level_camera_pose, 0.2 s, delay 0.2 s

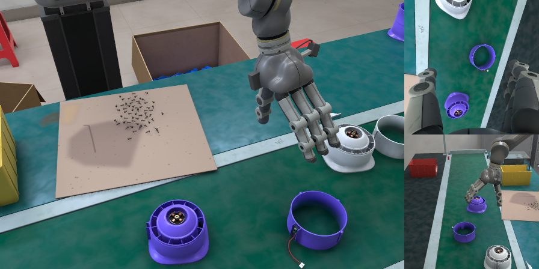R 179 531 596, 26 95 -19, 48 -30 -83, 152, tips 0 -92 176, 30 90 178, 0 90 178, -30 90 178. Camera 739, 0 68 74, 100 0 0
R545633399526595481548470417152t500500500i500500500m500500500r500500500

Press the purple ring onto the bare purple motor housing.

R557647383541588475488478403152
